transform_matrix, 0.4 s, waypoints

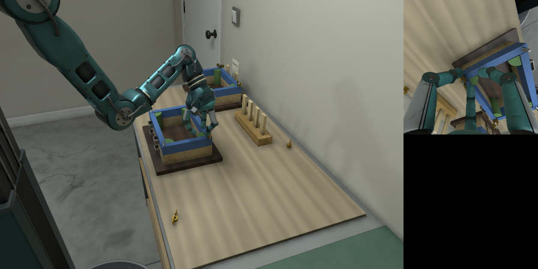R 465 101 160, 0 0 -100, -49 87 1, 34, tips 0 -25 152, 22 13 153, -23 13 152. Base. Camera 202 -697 709, 26 79 -56, 95 -32 -2
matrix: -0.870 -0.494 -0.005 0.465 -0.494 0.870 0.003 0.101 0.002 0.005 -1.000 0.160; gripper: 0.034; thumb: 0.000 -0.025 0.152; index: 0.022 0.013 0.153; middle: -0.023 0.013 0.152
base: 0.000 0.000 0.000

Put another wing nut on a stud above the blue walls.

matrix: -0.865 -0.501 -0.001 0.411 -0.501 0.865 -0.004 0.026 0.003 -0.003 -1.000 0.134; gripper: 0.012; thumb: 0.000 -0.018 0.152; index: 0.015 0.009 0.152; middle: -0.016 0.009 0.152
